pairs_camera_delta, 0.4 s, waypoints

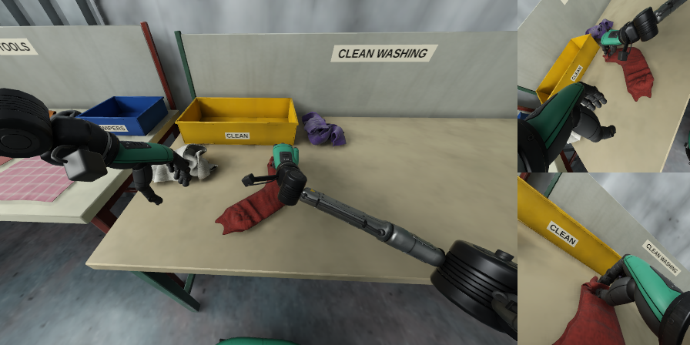R 64 -39 600, 1 15 99, 2 -99 15, 4, tips 15 35 125, 21 53 126, 4 57 126, -13 52 122, -29 54 110. L -192 37 377, 1 74 68, -59 55 -59, 48, tips 15 -15 125, 21 -79 125, 4 -78 125, -13 -79 122, -27 -81 109. Base. Head 3 32. Camera 1235, -1 -73 -68

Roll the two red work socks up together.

R: position x=+0 y=+7 z=-9 rotation rx=-1.5 ry=+0.0 rz=+0.0 grip=+22 thumb thumb_x=+0 thumb_y=-8 thumb_z=-1 index index_x=+0 index_y=+15 index_z=-2 middle middle_x=+0 middle_y=+11 middle_z=-1 ring ring_x=+1 ring_y=+14 ring_z=+0 little little_x=+2 little_y=+14 little_z=+0 | L: grip=+1 thumb thumb_x=+0 thumb_y=+0 thumb_z=+0 index index_x=+0 index_y=+0 index_z=+0 middle middle_x=+0 middle_y=-1 middle_z=+0 ring ring_x=+0 ring_y=+0 ring_z=+0 little little_x=+0 little_y=+1 little_z=+0 | base forward=+0 left=+0 turn_left=+0.0
